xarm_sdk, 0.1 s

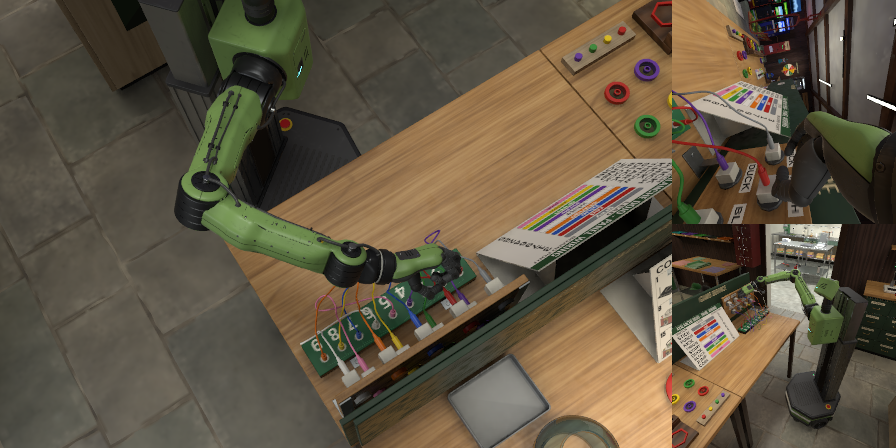R 598 -435 1077, 72 -21 -66, 50 81 29, 8, tips 17 30 107, 18 63 107, 6 43 74, -10 40 66. Base. Camera 612 -880 2512, -17 32 -93, 94 33 -6
arm.set_servo_cartesian([597.7, -435.1, 1077.2, 155.9, 43.9, 130.9])
arm.set_gripper_position(72)
arm.move_thumb(17.4, 30.2, 106.7)
arm.move_index(17.9, 63.4, 107.0)
arm.move_middle(6.1, 43.3, 74.2)
arm.move_ring(-9.8, 40.0, 66.2)
base.move(0.0, 0.0, 0.0)

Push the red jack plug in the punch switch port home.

arm.set_servo_cartesian([604.0, -441.9, 1071.1, 157.0, 45.5, 129.0])
arm.set_gripper_position(74)
arm.move_thumb(17.6, 30.5, 105.9)
arm.move_index(17.9, 64.2, 107.9)
arm.move_middle(6.0, 43.5, 74.6)
arm.move_ring(-9.8, 40.0, 66.6)
